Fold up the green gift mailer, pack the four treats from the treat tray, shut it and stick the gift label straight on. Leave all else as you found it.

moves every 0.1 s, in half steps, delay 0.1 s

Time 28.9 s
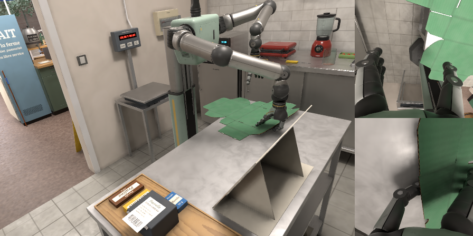C527 R610665515499600502444497583059t500527621i523604628m500604627r477603628e545563527 L612631627500600500431500428126t500576645i523426647m500426647r477426647e649528678

L439514419
L437514419
L437514419
L443514420
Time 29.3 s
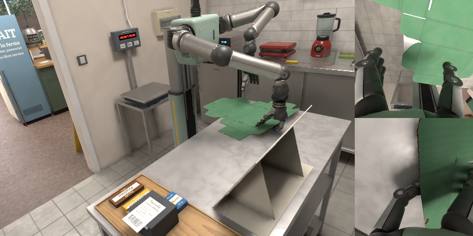C527 R610665515499600503445497583059t500527621i523604628m500604627r477603628e545563527 L600634611500600501431501428126t500576645i523426647m500426647r477426647e644529658

L459516420498502500500
L481522422498504500500
L517528426498508500500e474516458
L547534430498512500500
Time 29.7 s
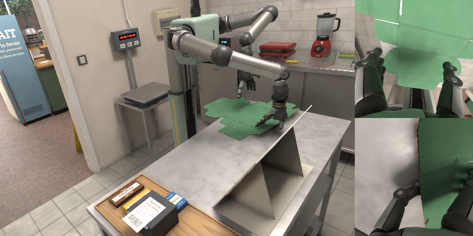C527 R610665515499600503445497583059t500527621i523604628m500604627r477603628e545563527 L592639591500600501429501429126t500576645i523426647m500426647r477426647e634534639

L561536429498514500500
L559540433500512500500
L542556446500508500500
L522570460498504500500
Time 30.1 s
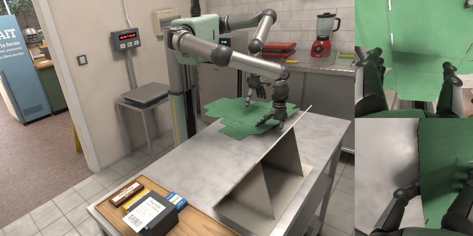C527 R610665515499600503445497583059t500527620i523604628m500604627r477603628e544563527 L604648576500600501423501436126t500576645i523426647m500426647r477426647e630540633

L508562482
L502540496
L500530502
L500526504
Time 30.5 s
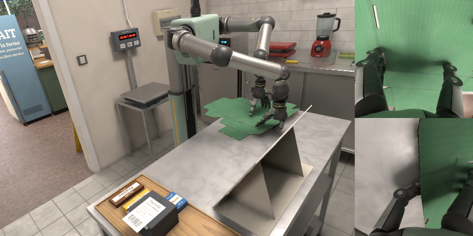C527 R610665515499600503445497583059t500527620i523604628m500604627r477603628e544562527 L606659572500600501422500437126t500576645i523426647m500426647r477426647e628548630

L500520506
hold
hold
hold
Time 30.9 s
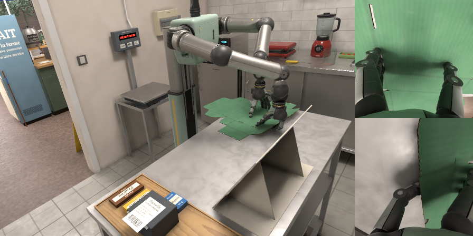C527 R609665515499600502445498583059t500527620i523603628m500604627r477602629e545563527 L606660572500600500422500437126t500576645i523425646m500425646r477425646e628548630

L500516504t500499501i500502501r500501501
L500514504m500501501r500502501
Lt500498501
hold
Li500502501m500502500
hold
Li500503501
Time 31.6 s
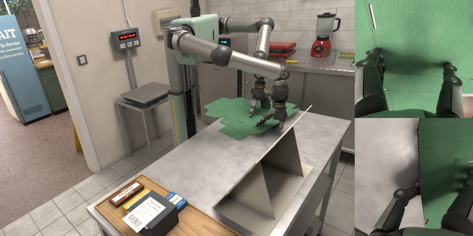C527 R609665515499600502445498583059t500527620i523603628m500604627r477602629e545563527 L606660572500600500422500437126t500576645i523425646m500426646r477425646e628548630

hold
R496492506494498498500 Lr500502501
R486474516494496498500
R476460524496492498500 Lm500502501
R470454532498490498500 L500512506
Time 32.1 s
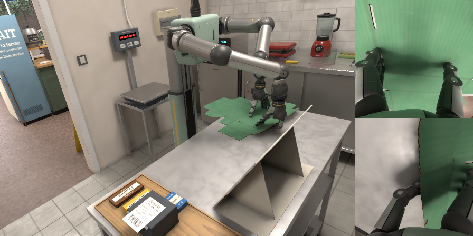C527 R608663516499600501444499583058t500527621i523602629m500603628r477600630e542561525 L606660572500600500422500437126t500576645i523425646m500426646r477425647e628548630

R466462538500490498500 Lt500497501
R468476536500492500500 Lr500503500
hold
Lt500496502i500503502
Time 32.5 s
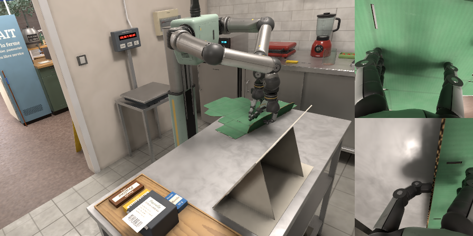C527 R601657522501600500439501579059t500526622i523602629m500602629r477599630e533558519 L605660572501600500421501438126t500577644i523426646m500426646r477426646e627547630

Lt500495502m500501501r500502501
R500498502500500500500
Lm500501501
Lt500494503
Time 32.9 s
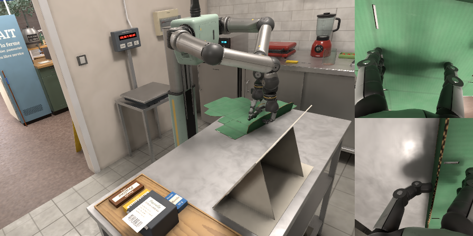C527 R601657521501600500439501579058t500527621i523602629m500602629r477599630e533558519 L605660571501600500422501438126t500577644i523426647m500426647r477426646e627547630

R500496506 Li500502501
hold
R502496506 Lt500493503
R512494504 Li500502500r500502501
R514492508
R494488522502496502500 L506514506t500493503
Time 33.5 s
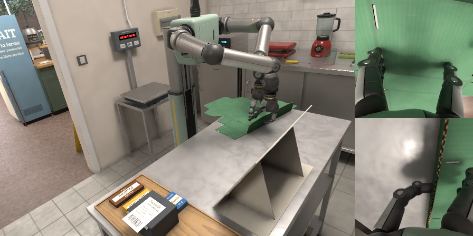C527 R602657521501600500439501579058t500527620i523602629m500602629r477599630e534558520 L605660571501600500422500438126t500577645i523426647m500426647r477426646e627547630

R474488538502492502500
R464496546500494500500 L504514506
R462508548 Lt500492503
R464522544 Lr500502502
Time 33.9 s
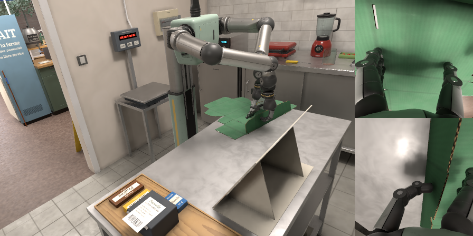C527 R599656527500600500437500578058t500527621i523602629m500602629r477599630e531557518 L605660571500600500422500438126t500577645i523426646m500426647r477426646e627548630

R474526536
R488508518 Lt500492503i500502501m500502500
R502486502
R516466486e514472502 Lr500504501
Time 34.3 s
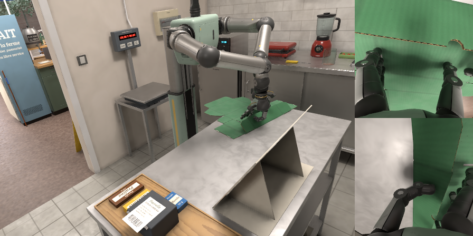C527 R594658532500600500437500578056t500529616i523602629m500602629r477599630e529559517 L605660572500600500422500438126t500576645i523426646m500425646r477425647e628548630

R528456472e526450506
R536456462e536444510
R538460460e534458512 Lr500504501
R534456462e526468512
